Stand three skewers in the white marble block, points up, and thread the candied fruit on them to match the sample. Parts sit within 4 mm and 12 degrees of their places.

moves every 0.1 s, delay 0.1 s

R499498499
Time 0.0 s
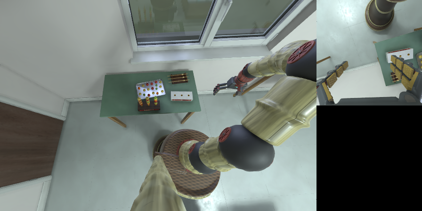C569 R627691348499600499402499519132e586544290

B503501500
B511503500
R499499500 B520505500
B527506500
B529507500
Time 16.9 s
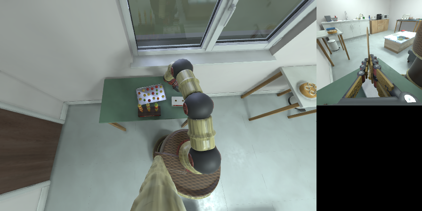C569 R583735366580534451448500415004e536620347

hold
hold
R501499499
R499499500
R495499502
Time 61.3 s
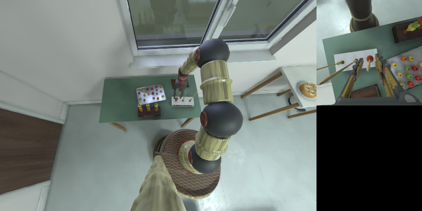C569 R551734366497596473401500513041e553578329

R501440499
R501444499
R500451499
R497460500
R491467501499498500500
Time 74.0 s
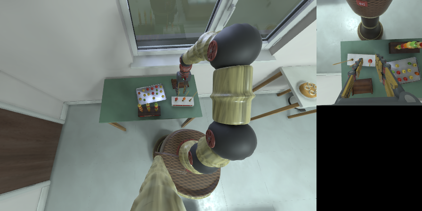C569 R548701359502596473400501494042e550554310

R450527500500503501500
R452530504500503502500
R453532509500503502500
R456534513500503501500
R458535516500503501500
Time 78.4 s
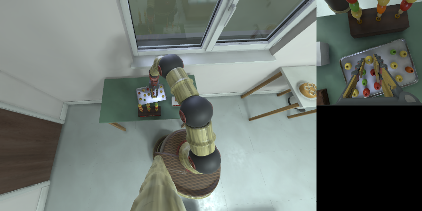C569 R498752377498596473400499505028e520602337

R523447496
R525446496
R527448496499499499500
R529449496
R532451495
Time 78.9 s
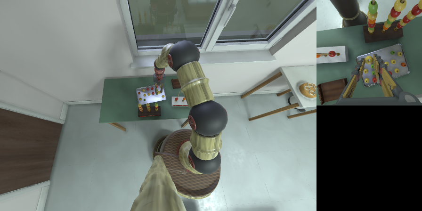C569 R509726376498596473400499505028e529580330

R535452495
R538455494
R541458494
R544462493499500499500
R548466493
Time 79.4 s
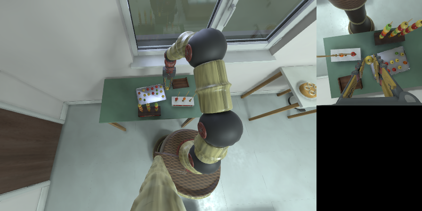C569 R527704373498596473400499505028e540563320

R551472493
R554480492
R556488492
R556497492
R552503493
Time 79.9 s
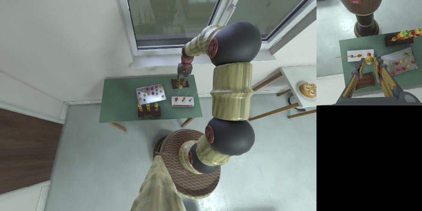C569 R552694370498596473400499505028e553555313

R544507493
R536507494
R526505495
R518503496
R511501498
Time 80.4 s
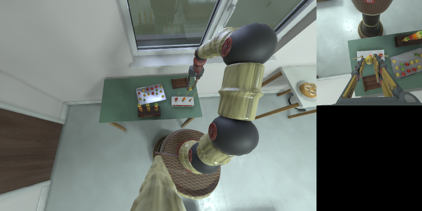C569 R570697367498596473400499505028e562556312

R506500498
hold
hold
R501498499
hold
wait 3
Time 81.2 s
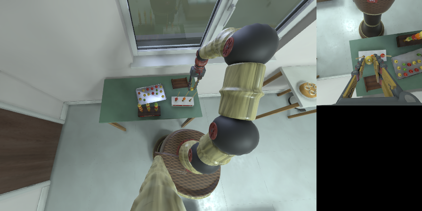C569 R572698367498596473400500505028e563556313

hold
R504499498
R508499498
R516500497
R524501496
R529504496
R529507496
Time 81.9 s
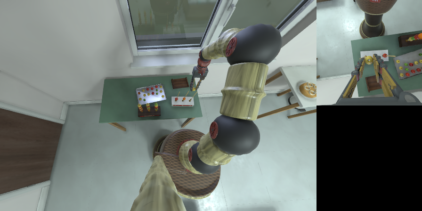C569 R578698366498596473400499505028e567556313

R520511497
R510514498500500499500
R503517499
R500520499
R499528499
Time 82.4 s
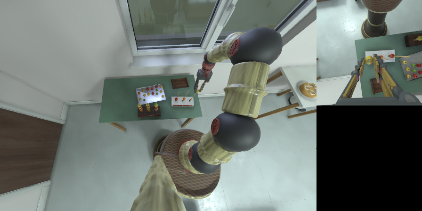C569 R586705366498596472400500505028e571561316

R499537499
R498544500
R497547501
R497546501
R498544500
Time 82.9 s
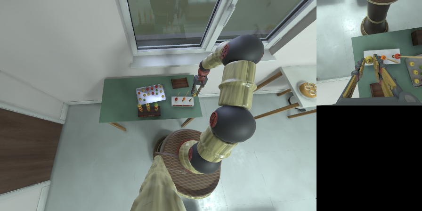C569 R585725366499596471400500505028e572573325

R499538499
R500531499
R500521500
R500514499501500500514
R500507499
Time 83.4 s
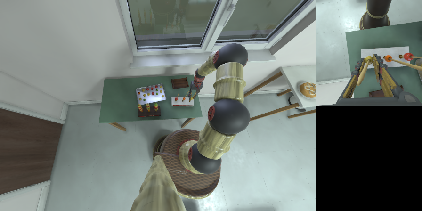C569 R585743366499596472400500505028e574587332

R501503499
hold
hold
hold
hold
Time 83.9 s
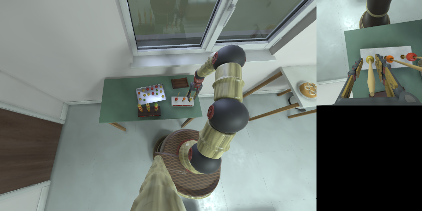C569 R585746366499596473400500505042e574588333

hold
hold
R500495499
R500490499
R500480499
R501470499
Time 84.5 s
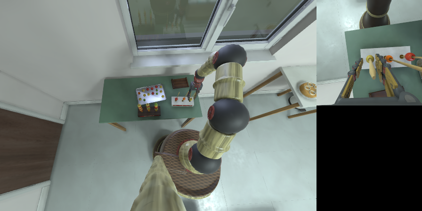C569 R584744366499596473400500505042e574587333

R501457499
R501448499
R500442499
R500441499
R500446499
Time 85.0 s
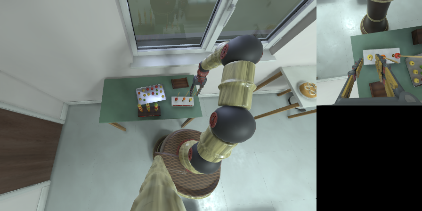C569 R585720366499596473400500505042e572571324

R501452499
R500462501
R498471504
R492480511499501500500
R485487519499503500500
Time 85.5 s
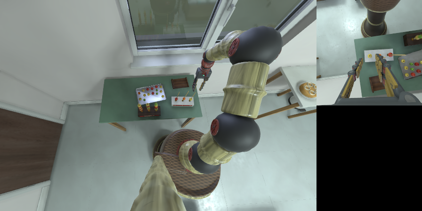C569 R584701368499596473400500505042e569559315

R476496526499507500500
R468504530500510500500
R462512530501514501500
R457519526501517501500
R455524522501518501500
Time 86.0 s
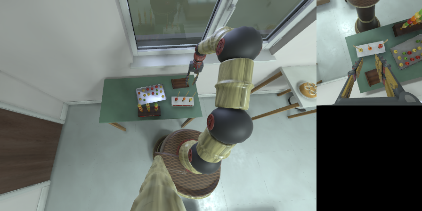C569 R569702382494596473402500522042e564564322

R454528517501519501500
R454532510501519501500
R454534505501519501500
R455536500501519501500
R457537497501519501500
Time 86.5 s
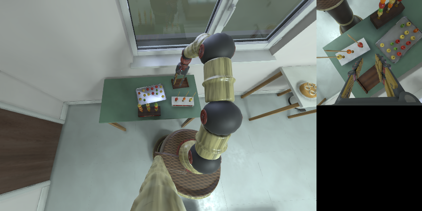C569 R546718389486596476414501551042e556575331

R459538492501519501500
R462538489501518501500
R467536487501515501500
R472534486501512501500
R478530488501508501500
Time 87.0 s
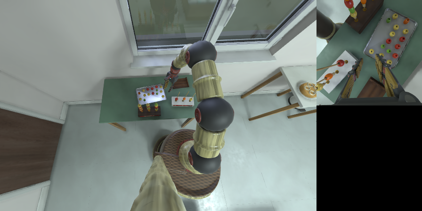C569 R527738386480596480433501574042e547586336

R483528489501505501500
R490523492501503501500
R496516496
R500509497
R501504498
